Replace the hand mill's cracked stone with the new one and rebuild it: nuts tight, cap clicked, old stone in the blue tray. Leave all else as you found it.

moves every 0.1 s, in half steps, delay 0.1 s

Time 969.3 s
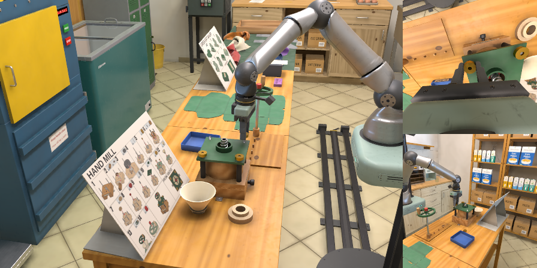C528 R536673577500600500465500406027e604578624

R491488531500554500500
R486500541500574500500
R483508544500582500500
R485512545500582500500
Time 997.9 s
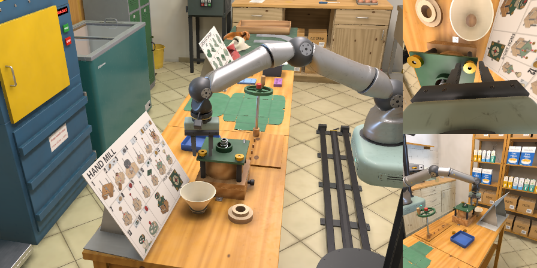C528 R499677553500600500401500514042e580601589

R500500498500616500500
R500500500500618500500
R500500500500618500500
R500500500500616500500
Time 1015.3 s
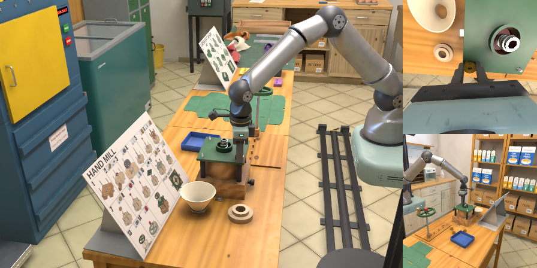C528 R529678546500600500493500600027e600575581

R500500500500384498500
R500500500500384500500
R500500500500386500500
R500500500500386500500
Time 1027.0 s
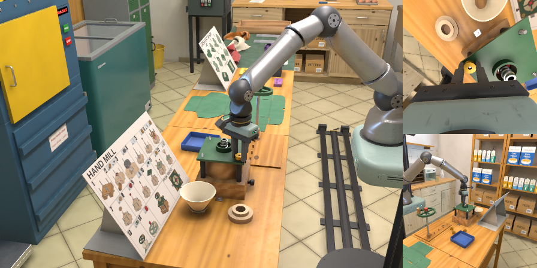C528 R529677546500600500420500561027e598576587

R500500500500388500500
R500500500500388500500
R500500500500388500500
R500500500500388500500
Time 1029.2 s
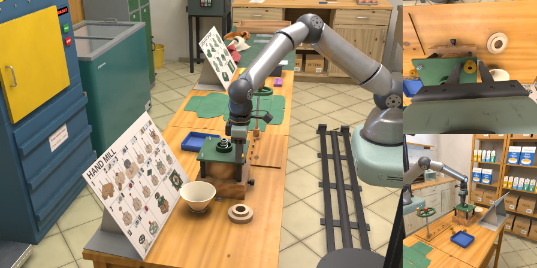C528 R529677546500600500473500404042e591585604

R500500500502618500500
R500500500500618500500
R500500500500618500500
R500498502500616500500
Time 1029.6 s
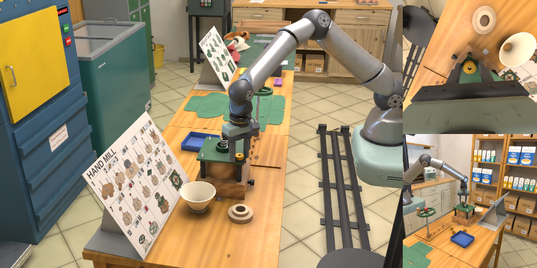C528 R529677546500600500408500461042e594580597

R500500500500616500500
R500500500500618500500e511490473
R500500500500618500500
R500500500500616500500
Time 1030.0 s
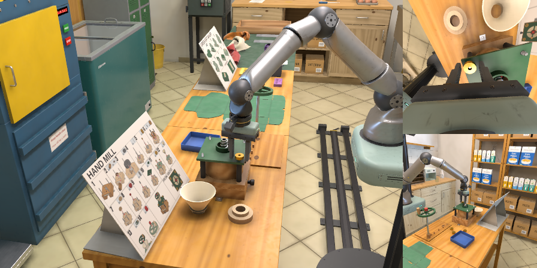C528 R529677546500600500412500548042e597577590

R500500498500616500500
R500500500500616500500
R500498500500616500500
R500500500500618500500
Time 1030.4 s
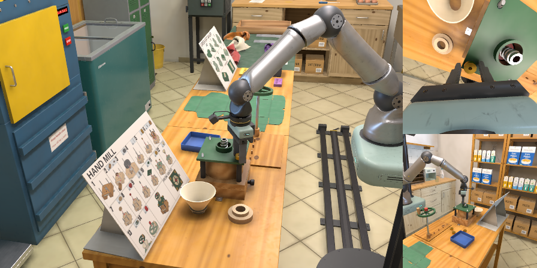C528 R529677546500600500482500598042e600575582

R500500500500618500500
R500500500500616500500
R500500500500616500500
R500500500500616500500
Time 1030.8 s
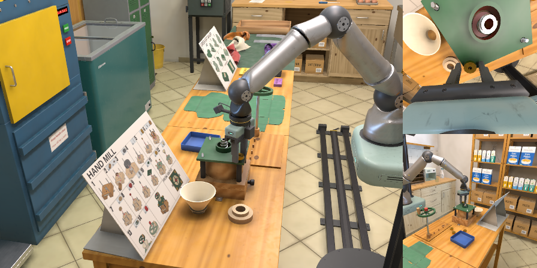C528 R529677546500600500566500575042e603574575

R500500500500604500500
R500500500500580500500
R500500500500550500460
R500500500500520500460
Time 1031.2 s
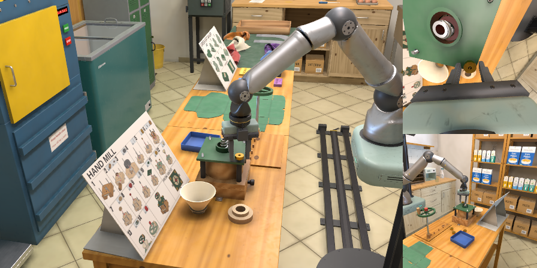C528 R529677546500600500600500508042e605574569

R500500502500504500464
hold
R500500502500474500500
R500500502500428500500
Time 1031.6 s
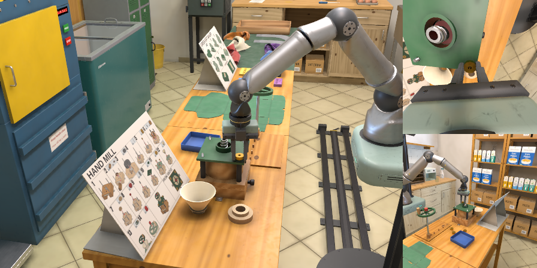C528 R529677546500600500600500499027e605574568

R500500502500398500500
R500500502500388500500e488500537
R498500502500388500500
R498500500500388500500
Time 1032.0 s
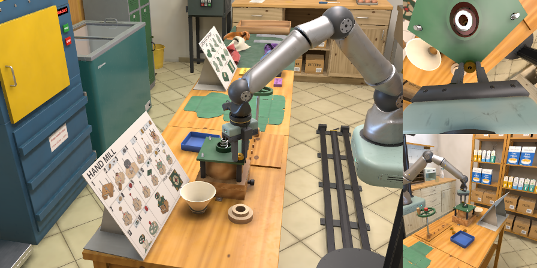C528 R530677546500600500579500562027e603574574

R498500500500388500500
R498500500500388500500
R498500500500388500500
R498500500498388500500
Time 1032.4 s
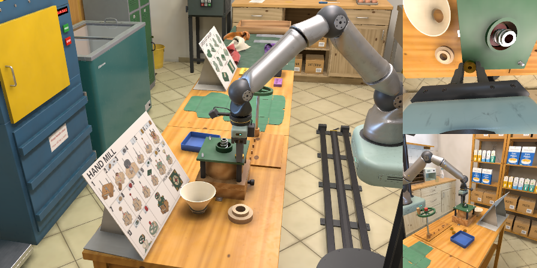C528 R530677546500600500505500600027e601575581

R498500500500388500500
R498500498500386500500
R498500498500386500500
R498500498500388500500
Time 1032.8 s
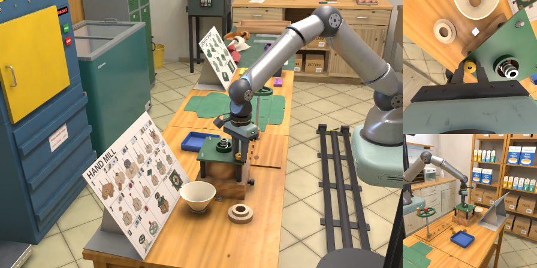C528 R530677546500600501428500569027e598576587

R498500498500388500500e484516536
R498500498500388500500
R498500498500388500500
R500500498500388500500
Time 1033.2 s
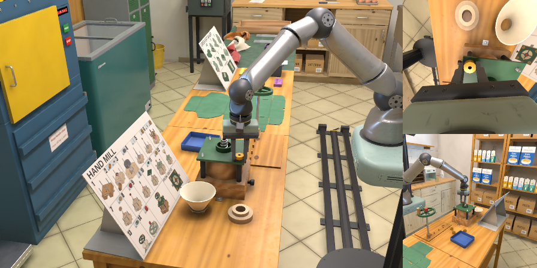C528 R529677547500600500400500491027e595579595

R500500498500388498500
R500500498500388498500
R500500498500388500500
R500500498500388500500
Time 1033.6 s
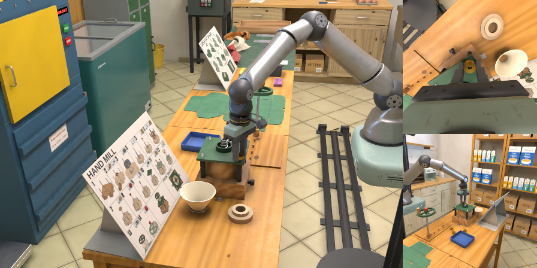C528 R529677546499600500442500418027e592583601

R500500498500414498500
R500500498500460500500
hold
hold
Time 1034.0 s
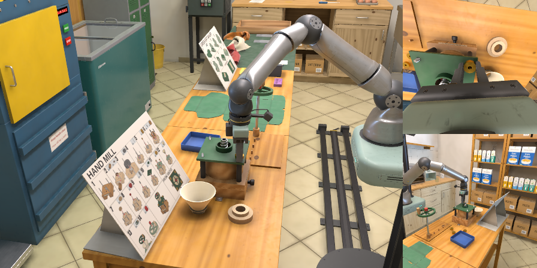C528 R529677546499600500499500400027e590586606

R502500500500500500515
hold
R500500500
hold
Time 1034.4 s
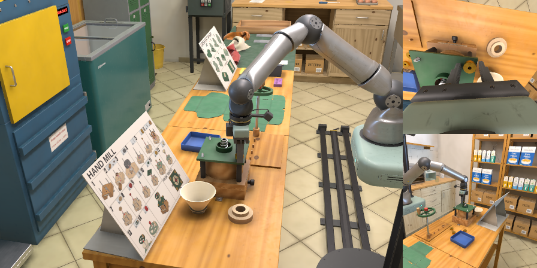C528 R529677546500600500499500400042e590586606

R500500500500508500500
R500500500500550500500e503494492
R500500500500594500500
R500500500500614500500
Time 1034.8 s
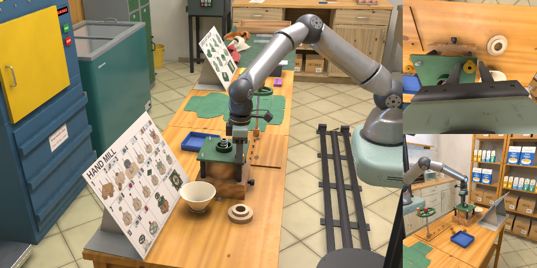C528 R529677546500600500483500401042e591586605

R500500500500618500500
R500500500500618500500
R500500500500616500500
R500500500500616500500
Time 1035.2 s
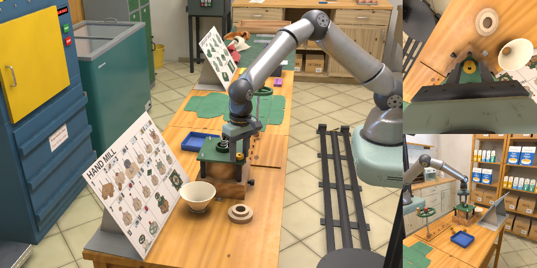C528 R529677546500600500413500451042e594581598

R500500500500616500500
R500498500500618500500
R500500500500618500500
R500500500500616500500
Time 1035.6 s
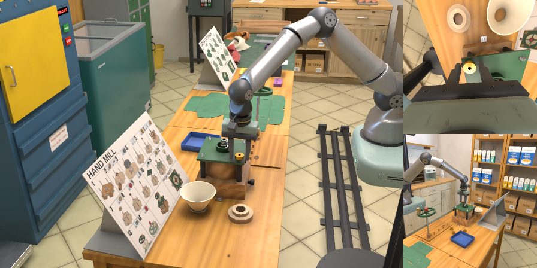C528 R529677546500600500407500537042e597577590

R500500500500616500500e509492475
R500500500500618500500
R500500500500618500500
R500498498500616500500
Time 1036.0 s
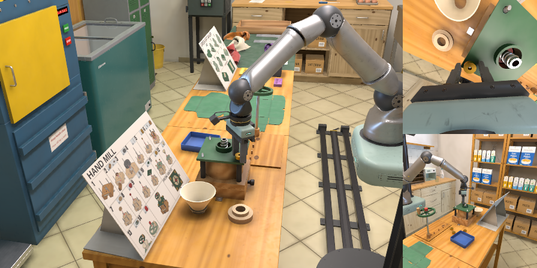C528 R529677546500600500472500596042e599575584

R500500500500616500500
R500500502500618500500
R500500500500616500500
R500500500500616500500
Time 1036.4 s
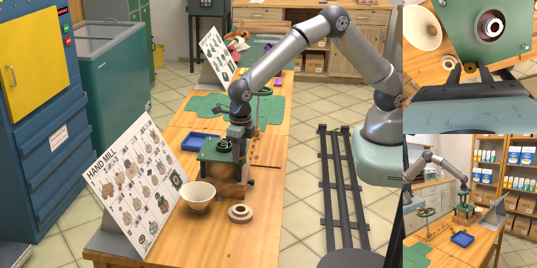C528 R529677546500600500557500582042e602574576

R500500500500614500500
R500500500500592500500
R500500500500564500460
R500500500500534500460
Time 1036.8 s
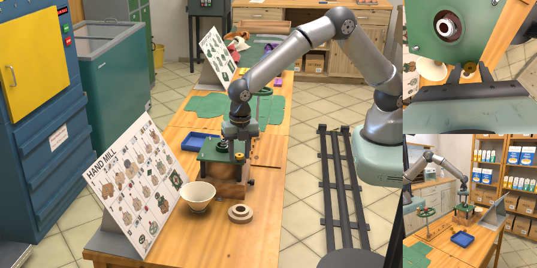C528 R529677546500600500599500514042e604574570

R500500500500510500460
hold
R500500500500492502500
R500500500500452502500
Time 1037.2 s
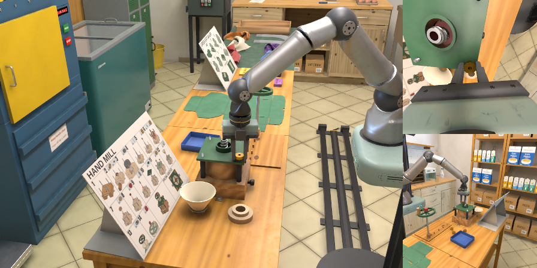C528 R529677546501600500600499499027e605574569

R500500500500410500500
R500500500500392500500
R500500500500388500500
R500500500500388500500
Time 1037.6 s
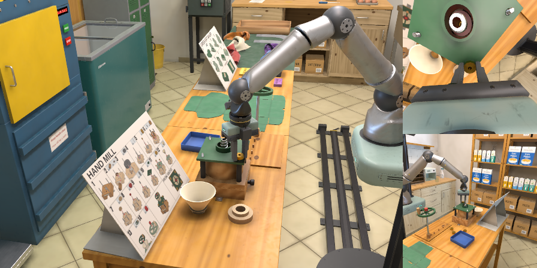C528 R529677546500600500585500553027e603574573

R500500500500388500500
R500500500500388500500e486506537
R500500500500388500500
R500500500500388500500
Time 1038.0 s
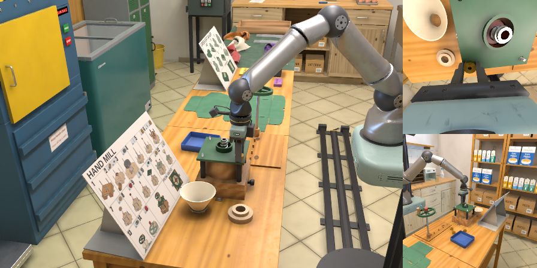C528 R529677546500600500515500599027e601574580

R500500500500390500500
R500500500500388500500
R500500500500388500500
R500500500500388500500
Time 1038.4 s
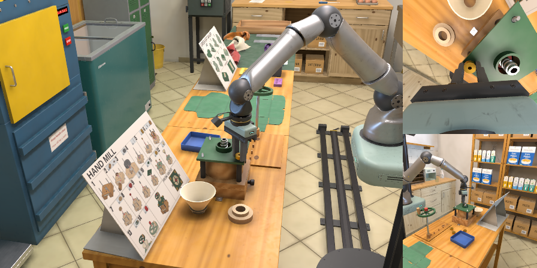C528 R529677546500600500435500576027e598576587

R500500500500388500500
R500500500500388500500
R500500500500390500500
R500500500500388500500
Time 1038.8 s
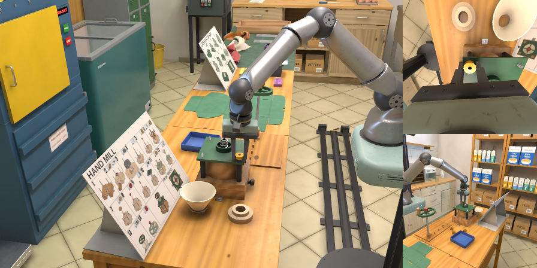C528 R529677546500600500400500501027e596578594

R500500500500388500500
R500500500500388500500e482524534
R500500500500388500500
R500500500500388500500
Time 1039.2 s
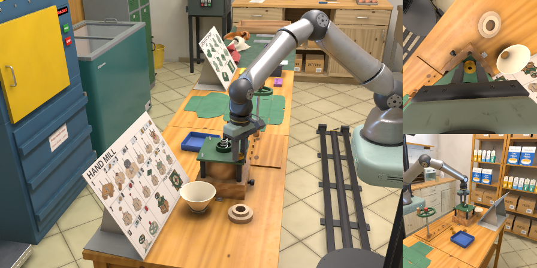C528 R529677546500600500434500425027e593582601

R500500500500398500500
R498500500500436500500
hold
hold
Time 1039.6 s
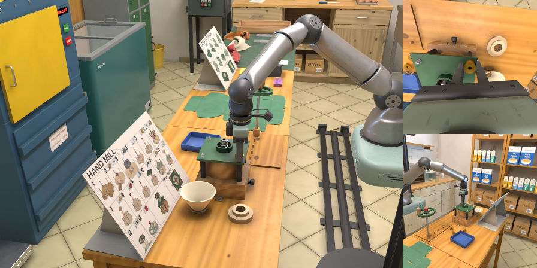C528 R529677546500600500498500400027e590587606

hold
R498500500500500500515
hold
R500500500
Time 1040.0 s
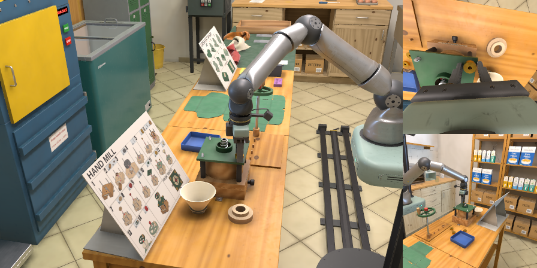C528 R529677546500600500500500400042e590587606

hold
R500500500500528500500
R500500500500576500500
R500500498500608500500
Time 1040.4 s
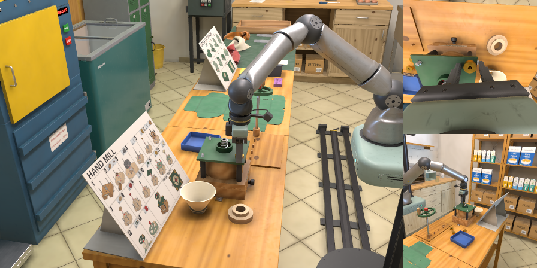C528 R529677546500600500483500401042e590586605

R500500498500616500500
R500500500500616500500e511482471
R500500500500616500500
R500500502500618500500
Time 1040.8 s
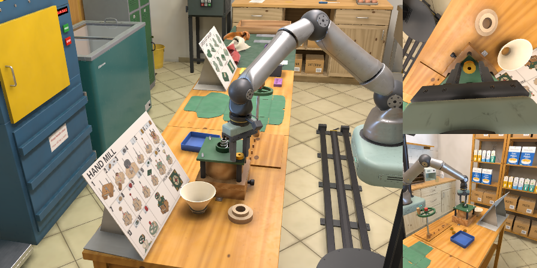C528 R529677546500600500413500451042e593581599

R500498500500618500500
R502500500500616498500
R500500500500616498500
R500500500500618500500
